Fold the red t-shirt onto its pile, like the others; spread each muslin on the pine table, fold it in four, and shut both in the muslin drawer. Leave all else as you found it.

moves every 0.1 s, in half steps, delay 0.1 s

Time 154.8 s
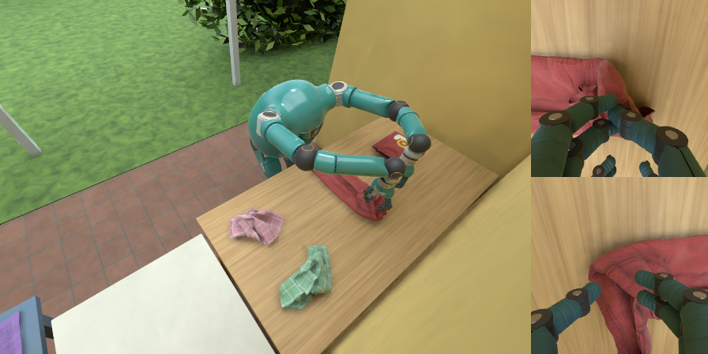C550 R616716395507600505441500581041t500469646i512527647m488528647e538663408 L637712416490599492559500419000t500497643i512490647m488502644e654669493

R512514486498500502500i500505500
R512512488498500502500i500502500
R511512488497500505500
R511514488
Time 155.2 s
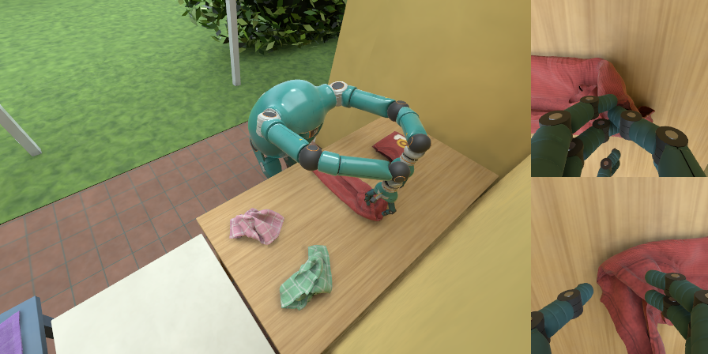C550 R618718393506600505441500581052t500464645i512534647m488534647e543664410 L637712416490599492559500419000t500497643i512490647m488502644e654669493

R511514488498500502500
R511514488496500503500
R511516488496500503500
R511516488498500502500
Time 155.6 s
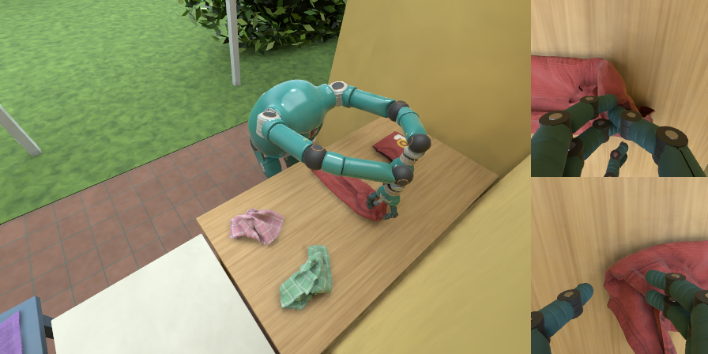C550 R621722390503600502441500581053t500464645i512534647m488534647e547666413 L637712416490599492559500419000t500497643i512490647m488502644e654669493

R511516490499500504500
R511518490497500505500
R511518492
R505512495
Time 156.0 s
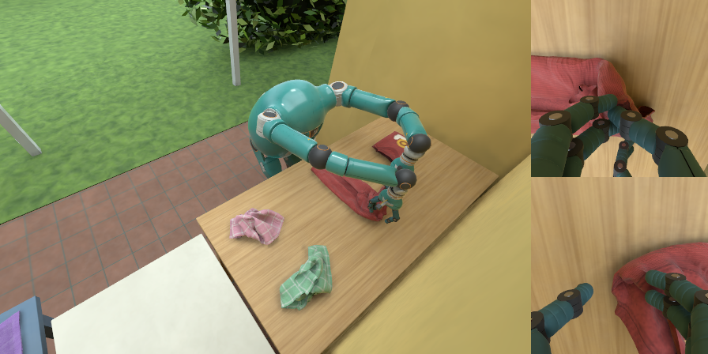C550 R623725388500600501441500581053t500464645i512534647m488534647e553669416 L637712416490599492559500419000t500497643i512490647m488502644e654669493

hold
R500500498
hold
hold
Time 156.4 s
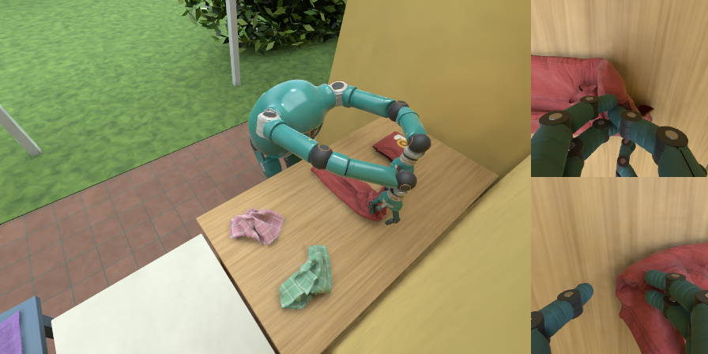C550 R623727387500600500441500581053t500464645i512534647m488534647e554670417 L637712416490599492559500419000t500497643i512490647m488502644e654669493

hold
R500504502
R500508500
R500512500
R500512500
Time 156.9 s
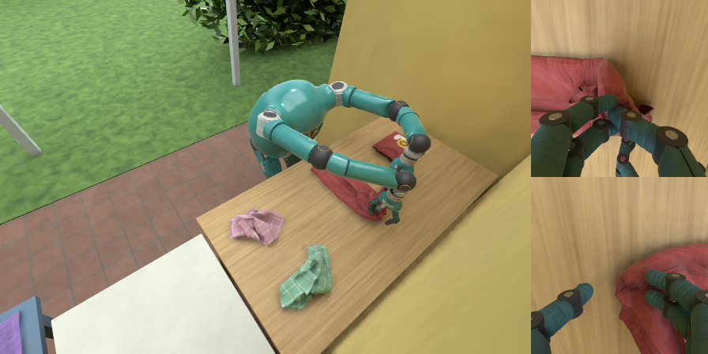C550 R623728387500600500441500581053t500464645i512534647m488534647e554671417 L637712416490599492559500419000t500497643i512490647m488502644e654669493

R500512500
R500510500
R500512500
R500512500
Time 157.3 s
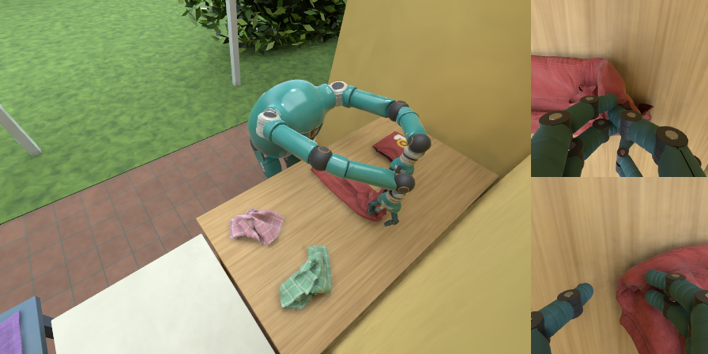C550 R623730388500600500441500581053t500464645i512534647m488534647e554672417 L637712416490599492559500419000t500497643i512490647m488502644e654669493

R500512500
R500512500
R500512500
R500512500
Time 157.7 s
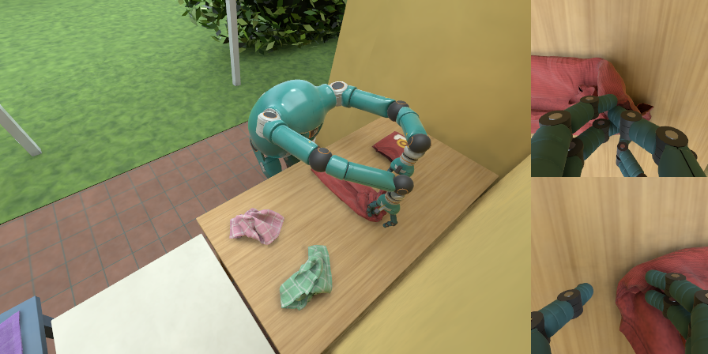C550 R623732388500600500441500581053t500464645i512534647m488534647e554673416 L637712416490599492559500419000t500497643i512490647m488502644e654669493

R500510502
R500510502
R500512500
R502512498
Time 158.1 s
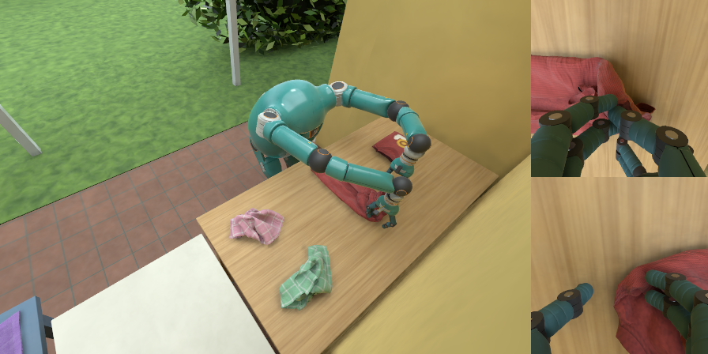C550 R623735388500600500441500581053t500464645i512534647m488534647e554674416 L637712416490599492559500419000t500497643i512490647m488502644e654669493

R502510500
hold
hold
Rm500500499
hold
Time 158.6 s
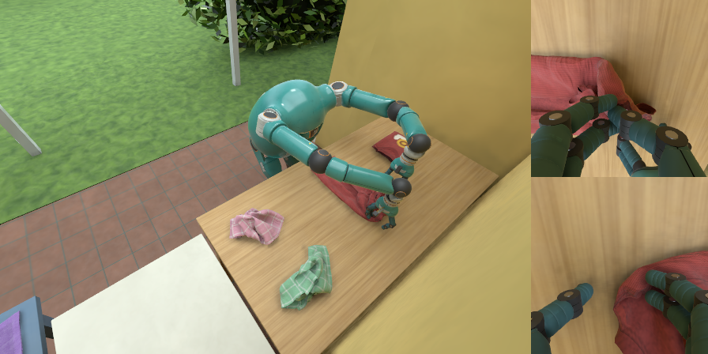C550 R623737388500600500441500581053t500464645i512534647m488534646e554675416 L637712416490599492559500419000t500497643i512490647m488502644e654669493

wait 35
Rt500502500i500498500m500498500
R500500502t500505500i500495500m500496500
R501500504
R501500504t500504500i500495500m500496500
R501502504t500504500i500495500m500496500
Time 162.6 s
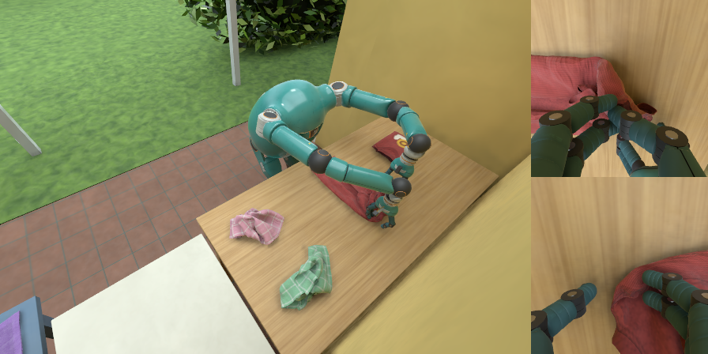C550 R624737388500600500441500581045t500468645i512530647m488531646e554675416 L637712416490599492559500419000t500497643i512490647m488502644e654669493

R501502504t500504500i500495500m500496500
R501500504t500504500i500495500m500496500
R501500504t500504500i500495500m500496500
R501500504t500504500i500495500m500496500
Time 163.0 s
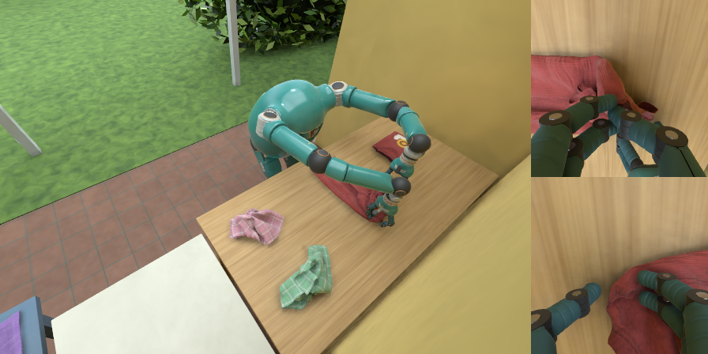C550 R624737389500600500441500581036t500473645i512525647m488526646e554675416 L637712416490599492559500419000t500497643i512490647m488502644e654669493

R501500504t500504500i500495500m500496500
R501500504t500504501i500495500m500496501
Rt500504501i500495500m500496501
R500502502t500505500i500495500m500496500
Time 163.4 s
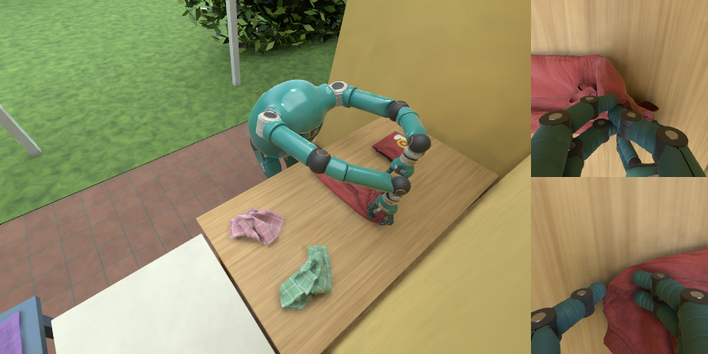C550 R624737390500600500441500581026t500478646i512520647m488522647e553675415 L637712416490599492559500419000t500497643i512490647m488502644e654669493

Rt500506500i500495500m500495500
Rt500506500i500494500m500494500
Rt500506500i500494500
Rt500506500i500494500m500494500
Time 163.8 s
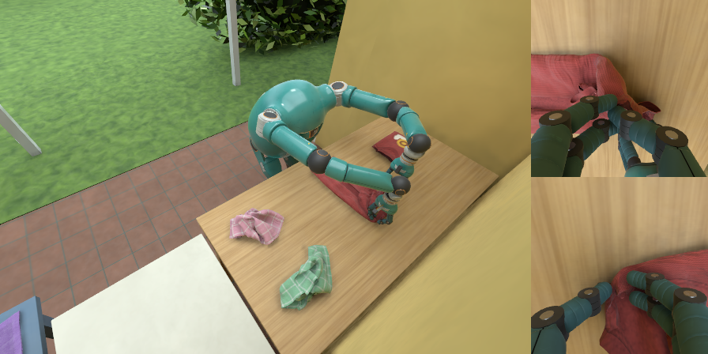C550 R624737390500600500441500581014t500485646i512514647m488516647e553675415 L637712416490599492559500419000t500497643i512490647m488502644e654669493

Rt500506500i500494500m500494500
Rt500506500i500494500m500494500
Rt500506499i500494499m500494499
Rt500506499i500493499m500493499
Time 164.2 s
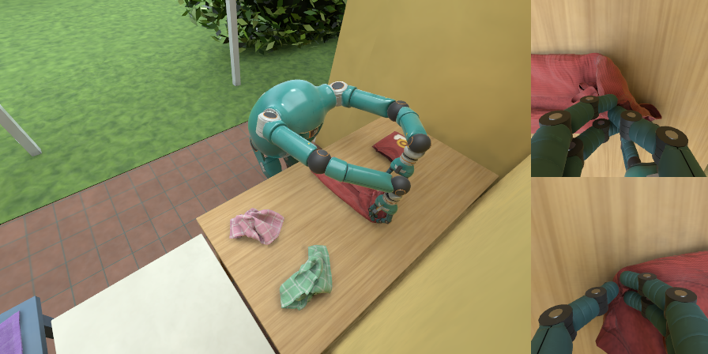C550 R624737390500600500441500581002t500491646i512509647m488512647e553675415 L637712416490599492559500419000t500497643i512490647m488502644e654669493

Rt500506499i500494499
Rt500502499i500493499m500493499
Rt500506498i500495498m500495498
Rt500512495i500491496m500490496
Rt500519491i500487493m500486493
Rt500520490i500485493m500485493
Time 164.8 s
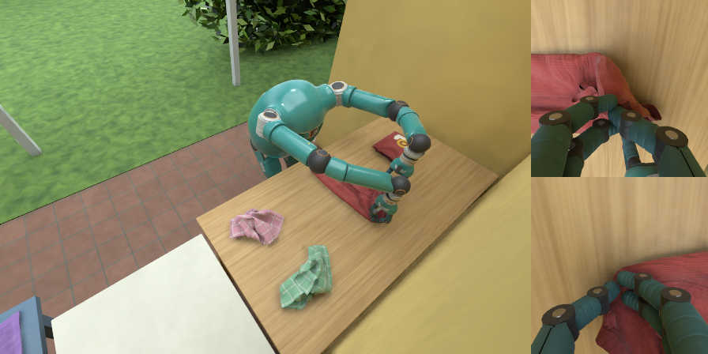C550 R624737390500600500441500581000t500492647i512506648m488509648e553675415 L637712416490599492559500419000t500497643i512490647m488502644e654669493

Ri500485493
hold
Ri500492496
R500500500
R494490503
R487478506502500498500
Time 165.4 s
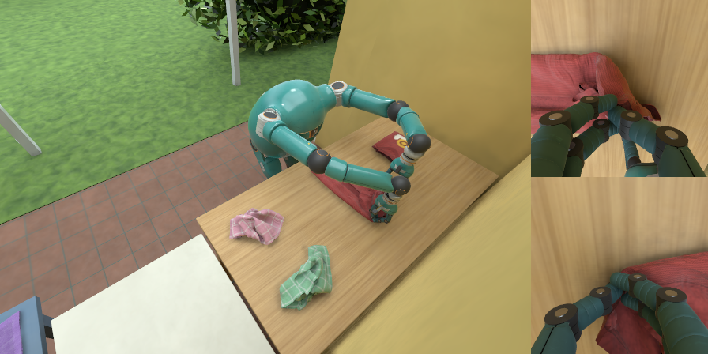C550 R624737390500600500441500581000t500495646i512499645m488508647e553675415 L637712416490599492559500419000t500497643i512490647m488502644e654669493

R483470508
R483470508503502495500 L500500502
R483470508503500495500
R483468508503500495500
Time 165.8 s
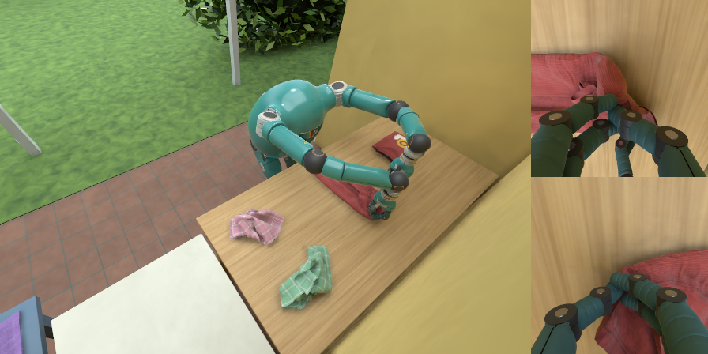C550 R621731392502600502441500581000t500495646i512499645m488508647e547671412 L637712416490599492559500419000t500497643i512490647m488502644e654669493

R483468510
R483470508504500497500
R483472508503500495500 L500500502
R483470508503500495500
